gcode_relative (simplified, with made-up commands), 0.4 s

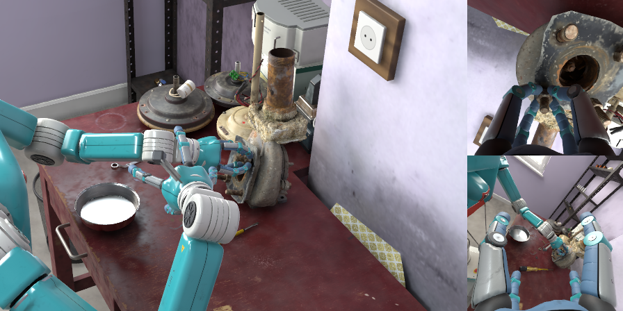R 372 -269 377, 16 94 -29, 96 -23 -19, 126, tips 0 -73 123, 72 0 123, 0 72 123, -72 0 123. L 669 -29 138, 92 -23 -31, -22 36 -91, 17, tips 0 14 122, 15 0 123, 0 -16 123, -14 0 123. Camera -99 -1242 1227, 41 68 -60, 87 -49 5

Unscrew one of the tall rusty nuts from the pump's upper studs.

T2 G91 G1 X-0.3 Y-0.7 Z-0.1 A-29.5 B9.7 C7.7 S19.4
T2 M100 (thumb) 0.0 9.9 4.3
T2 M100 (index) 18.3 0.0 9.3
T2 M100 (middle) 0.0 -18.3 8.9
T2 M100 (ring) -19.9 0.0 10.3
